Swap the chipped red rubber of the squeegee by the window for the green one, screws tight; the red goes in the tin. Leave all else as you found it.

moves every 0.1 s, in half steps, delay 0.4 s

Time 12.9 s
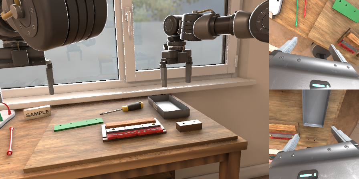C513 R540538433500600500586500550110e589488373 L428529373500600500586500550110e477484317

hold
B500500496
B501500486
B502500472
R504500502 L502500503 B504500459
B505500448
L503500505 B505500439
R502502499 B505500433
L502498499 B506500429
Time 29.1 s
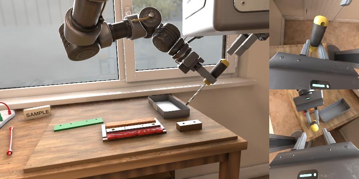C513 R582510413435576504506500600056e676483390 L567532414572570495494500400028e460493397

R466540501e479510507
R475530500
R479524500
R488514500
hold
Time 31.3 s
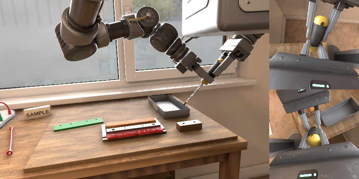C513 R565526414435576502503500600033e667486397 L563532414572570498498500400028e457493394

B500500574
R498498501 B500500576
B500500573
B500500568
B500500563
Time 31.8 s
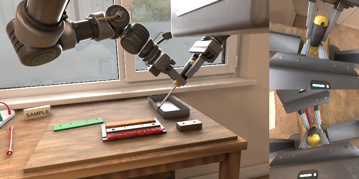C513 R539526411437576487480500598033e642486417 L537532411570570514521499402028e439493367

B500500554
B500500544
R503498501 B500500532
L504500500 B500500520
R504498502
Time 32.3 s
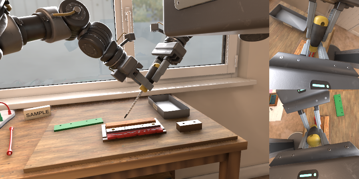C513 R510526400443576470454500589033e608486434 L508532399564570533546499411028e425493330

hold
R502500503 L503500501
hold
hold
R500500500 L500500500500500500528
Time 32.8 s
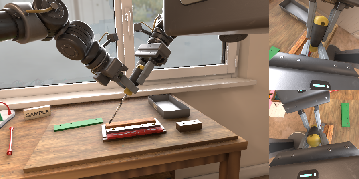C513 R500526394446576464445500583033e593486438 L498532393560570540556499417028e423493315

hold
hold
hold
hold
L492488493
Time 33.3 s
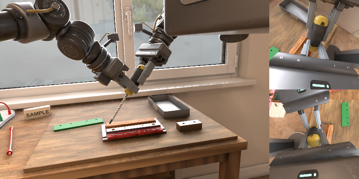C513 R500526394446576464445500584033e594486438 L499532393560570539555499417029e423493316

L477472483
L457456474
L440448467499502503500
R503496501502504495500 L425466473498508505500
R507494505506508485500e480468509 L412500486494516510500
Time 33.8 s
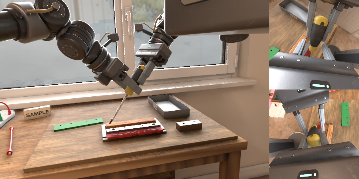C513 R500527394446576464445500584033e594486438 L498532393560570539555499417056e423493316

R510492510509512479500e467442514 L405528499493522516500
R514492513510516474500e460424515 L405540503493524516500e490456515
R517490513511518471500e456416511 L405546503494522517500e490452519
R519488512511518471500e451414507 L402544502494522517500e494444531
R519488512511516471500e452416500 L407542502492522518500e501444538
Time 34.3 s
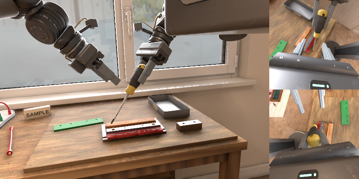C513 R501526395448579467448501585033e592483439 L482524387559573535551500414056e415483308

R520488514511518471500e449416495 L409540506494522517500e506444547
R520488514511518471500e449418487 L424536504494518515500e509460541
R521488513513518470500e447420484 L444526502495512512500
R519484512514518472500e448424477 L466516501498508508500
R518486511512516473500e454426475 L482508501498506505500
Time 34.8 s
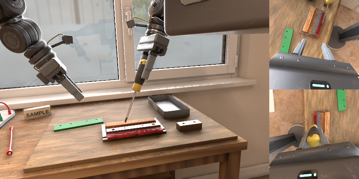C513 R505524398466592482462504592033e580463441 L457535388553583518532501405056e414470314

R517488509510514476500e460440474 L490504499
R513490507506512483500e468456477 L496500500
R509494504505508488500e479470484
R506496503502504492500e486474487
hold
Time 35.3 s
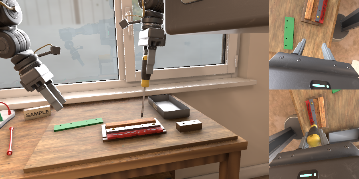C513 R510521401487599495477502597033e568443436 L444541388548587510521500402056e416464322

Re497484495
R500498500500500500500
hold
R500500500 L500500500
hold
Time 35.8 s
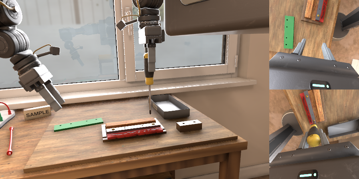C513 R512519403500600500484500599033e562434433 L443541388547588510520500402056e416464322

hold
R502502499500504500500
R506512499500516500500e497490495
R510524497500530500500e496484493
R510528497500538500500e497486495
R510526497500538500500e496500498
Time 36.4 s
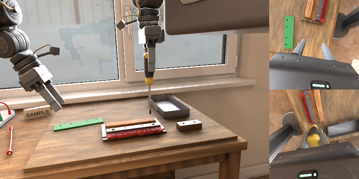C513 R512519403500600500485500599033e562433432 L443541388547588510520500402056e416464323

R506522499500526500500e499512503
R502518499500512500500
R500518500
R500518500500494500500
R501512502500464500500
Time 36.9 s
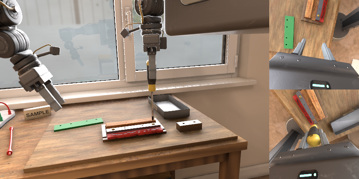C513 R514525402500600500512500599033e562431431 L443541388547588510520500402056e416464323

R502510503500430500500
R501510506500412500500e498490497
R501510506500408500500e493490492
R500510504502408499500e494488494
R500510504502408499500e496498498
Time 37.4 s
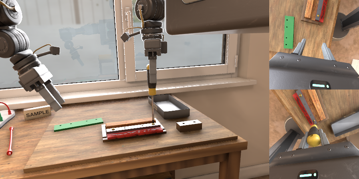C513 R514528402500600500499500600033e561434432 L443541388547588510520500402056e416464323

R498510505502406499500
R498510505502406499500
R498510504502408499500
R498510504503408501500
R498510504503406501500
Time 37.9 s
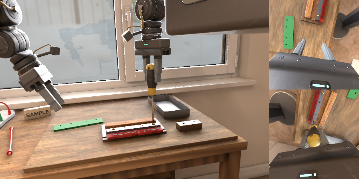C513 R514528403500600500427500568033e561430431 L443541388547588510520500402056e416464323

R498510504503406501500e489486488
R497510502503406501500e489484488
R497510502503406501500e490488490
R497510502501408502500e490490490
R497510502500408500500e489488488
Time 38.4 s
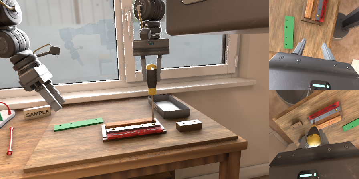C513 R513528403500600499400500492033e560428429 L443541388547588510520500402056e416464323

R497510499501408502500
R497510499501408502500
R499510498501408502500
R499510498501406502500
R499510498501406502500e490486487
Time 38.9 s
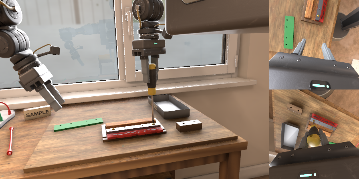C513 R512528403501600499438500422033e558423426 L443541388547588510520500402056e416464323

R499510498501408502500e489484485
R501510497501408502500e489488485
R501510497501406502500e490490487
R502510499500406500500e494498494
R504510500500406500500e501510506
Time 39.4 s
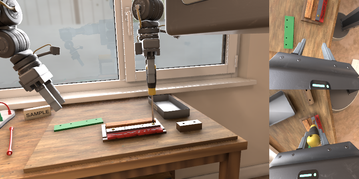C513 R512528402500600500515500401033e556419423 L443541388547588510520500402056e416464323

R504510500500406500500
R504510500500408500500
R504510500500408500500e496502498
R504510502500412500500e497502499
R502510503500444500500
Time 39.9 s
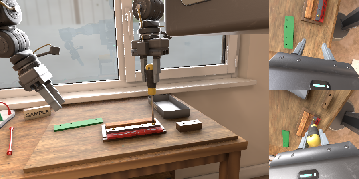C513 R513528401500600500583500444033e554417421 L443541388547588510520500402056e416464322

R501510502500478500500
R501510502
hold
hold
R501498502501504502500
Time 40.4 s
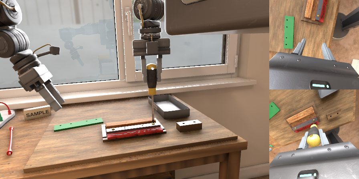C513 R513528401500600500600500504033e554415421 L443541388547588510520500402056e416464322

R501490502501512502500
R498488501500542500500
R497492499500572500500
R497498499500586500500
R498498501500588500500e502514508
R498500501500590500500
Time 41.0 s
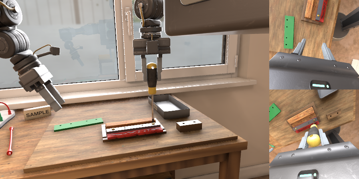C513 R513527401500600500600500498033e555415421 L443541389547588510520500402056e416464322

R497500502500590500500
R498500504500590500500
R498500504500590500500e504512507
R500500504500590500500
R499498503500590500500
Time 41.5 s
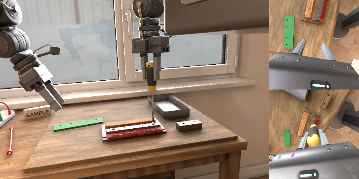C513 R513526401500600500570500429033e556418423 L443541388547588510520500402056e416464322

R499498503500590500500
R502500503500590500500
R502500503500590500500e505512509
R502500503502592499500
R502500503502590499500
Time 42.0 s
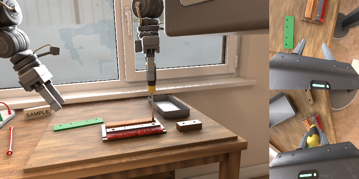C513 R512526402500600500496500400033e558422426 L443541388547588510520500402056e416464322

R504500502500590500500
R504500502500590500500
R505500502500592500500e507512508
R504500500500592500500
R504498500500590500500
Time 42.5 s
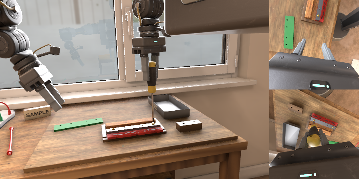C513 R513526403500600500425500434033e559426428 L443541388547588510520500402056e416464323

R504500500500588500500 L500500500
R504500500500590500500e506510506
R503500498500590500500
R502498496500590500500
R502500496500590500500e501506502
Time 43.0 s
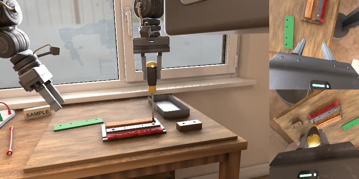C513 R514526404500600500400500509033e561430431 L443541388547588510520500402056e416464323

R502500496500592500500e498490497
R502502496500592500500
R502502496500590500500
R502502496500592500500e503514505
R501502497500584500500
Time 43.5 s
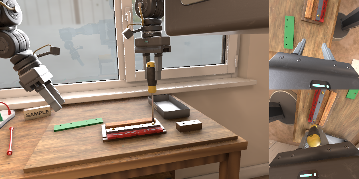C513 R514526403500600500438500579033e562433432 L443541388547588510520500402056e416464323

R501508497500554500500
R501512497500516500500
R500508500500468500500
R500506504500430500500e498488497
R498506505500410500500
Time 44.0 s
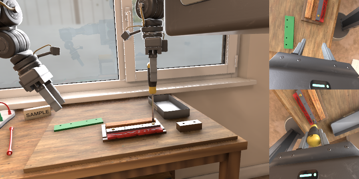C513 R515527402500600500510500599033e562434432 L443541389547588510520500402056e416464323

R498504505500406500500
R499504503500408500500
R498504504500408500500e493486492
R497504502500406500500
R497504502500406500500
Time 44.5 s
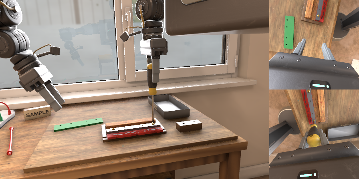C513 R515528403500600500467500594033e562433432 L443541388547588510520500402056e416464323

R498504501500406500500
R498504501500408500500
R497504499500406500500
R497504499500406500500
R497504499500406500500
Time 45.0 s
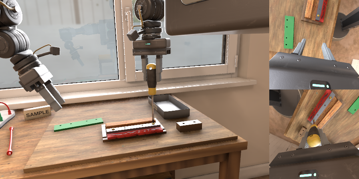C513 R514528404500600500408500540033e561430430 L443541388547588510520500402056e416464323

R497504499500408500500
R496504498500408500500
R496504498500406500500
R498504497500408500500e491484489
R498504497500406500500
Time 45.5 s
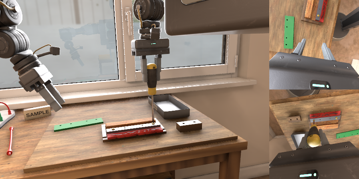C513 R513528403500600500408500461033e559427429 L443541388547588510520500402056e416464323

R500504496500406500500
R501504497500406500500
R501504497498406501500e493484488
R501504497500406500500
R502504496500406500500
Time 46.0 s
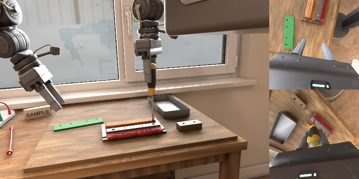C513 R512528403500600500466500406033e557423426 L443541388547588510520500402056e416464323

R502504496500408500500
R502504496500406500500
R503504498500406500500e488486484
R503504498500408500500
R503504498500406500500e497494495
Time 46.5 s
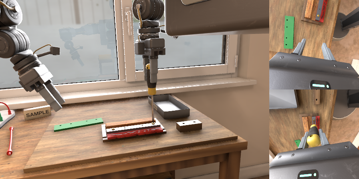C513 R512528402500600500546500411033e556419423 L443541388547588510520500402056e416464323

R504504500500406500500e501504502
R504504500500412500500e506512510
R503504501500444500500
R503504501500478500500
hold
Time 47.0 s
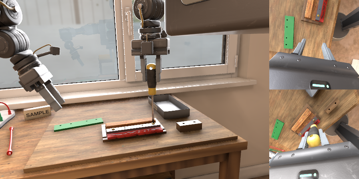C513 R513528401500600500596500473033e554415421 L443541388547588510520500402056e416464323

R500504500500498500500
hold
hold
R501496502500502500500
R501488502500512500500
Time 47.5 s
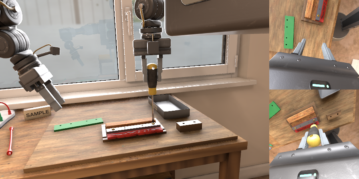C513 R514528401500600500600500505033e555416422 L443541388547588510520500402056e416464323

R498488501500540500500
R497494499500568500500
R497498499500582500500
R497500502500582500500
R498500504500584500500
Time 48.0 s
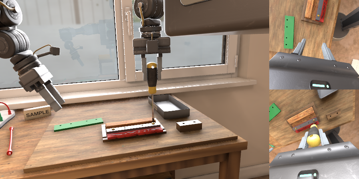C513 R514526401500600500600500498033e556416422 L443541389547588510520500402056e416464323

R497500502500584500500
R499500503500584500500e504510507
R499498503501586502500
R499498503500586500500
R499500503500584500500
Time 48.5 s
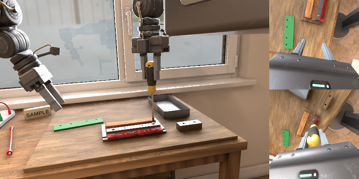C513 R513526402500600500574500432033e557419424 L443541388547588510520500402056e416464323

R500500504500584500500
R500500504500584500500
R499500503500584500500e503510505
R502500503502584499500
R502498503502586499500
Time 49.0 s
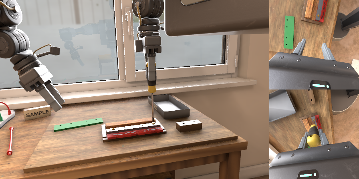C513 R512526402500600500506500400033e558423427 L443541388547588510520500402056e416464323

R504498502500586500500
R504500502500586500500
R504500502500584500500
R503500501500584500500e507510508
R504500500500584500500
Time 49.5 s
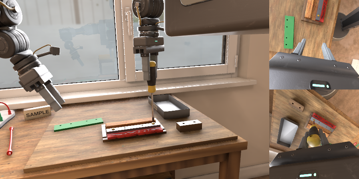C513 R512526403500600500436500423033e559426429 L443541388547588510520500402056e416464323

R504500500500586500500
R504500500500584500500
R504500500500584500500
R503500498500584500500e500500500
R502498496500584500500e497484495
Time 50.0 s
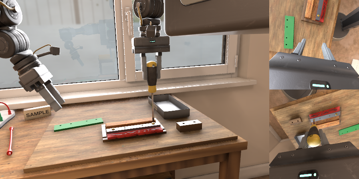C513 R513526404500600500401500489033e561430431 L443541388547588510520500402056e416464323

R502498496500584500500
R504500495500584500500e500502500
R503500498500586500500
R503500498500584500500e500502500
R502502496500586500500e499494498
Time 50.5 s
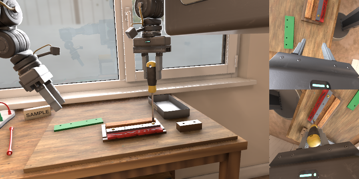C513 R514526404500600500420500560033e562432432 L443541388547588510520500402056e416464323

R500502496500586500500
R500502496500578500500e497504499
R501508497500550500500
R500510500500514500500
R501508502500470500500
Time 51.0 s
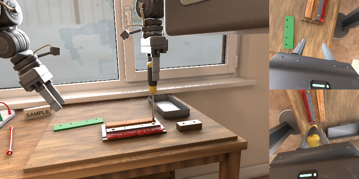C513 R515526403500600500485500599033e562432432 L443541389547588510520500402056e416464323

R502506503500434500500
R500506504500416500500
R500504504500412500500e497486495
R499504503500414500500
R498504504500412500500
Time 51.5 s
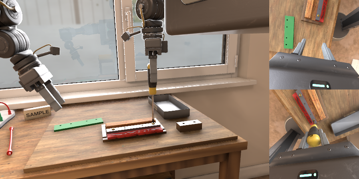C513 R515528402500600500500500600033e562433432 L443541388547588510520500402056e416464323

R498504504500412500500
R498504504500412500500
R498504501500412500500
R498504501500412500500
R498504501500412500500
